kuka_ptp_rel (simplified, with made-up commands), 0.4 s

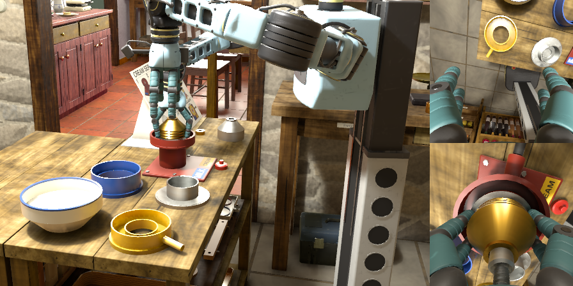R joints 78 46 -92 101 -101 81 53, 469 -179 117, 0 0 -100, -100 -5 0, 72, tips 19 -45 131, 19 44 132, -19 46 132, -19 -44 132. L joints 115 62 -99 107 105 -98 135, 447 273 329, 0 0 -100, 0 -100 0, 112, tips 19 66 131, 19 -66 131, -19 -66 131, -19 66 131. Torso joints 690. Base. Camera 342 1397 631, 0 -94 -33, -100 0 2

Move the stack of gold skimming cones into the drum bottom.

R: PTP_REL {A1 -0.01, A2 -0.06, A3 0.01, A4 -0.19, A5 0.05, A6 -0.01, A7 -0.13}
R: GRIP(111.7)
R: SET_thumb({thumb_x 0.3, thumb_y -22.3, thumb_z -0.9})
R: SET_index({index_x 0.0, index_y 25.2, index_z -1.0})
R: SET_middle({middle_x 0.0, middle_y 21.9, middle_z -1.0})
R: SET_ring({ring_x 0.0, ring_y -23.2, ring_z -0.9})
L: PTP_REL {A1 -0.04, A2 -0.15, A3 -0.02, A4 -0.19, A5 0.00, A6 0.01, A7 -0.05}
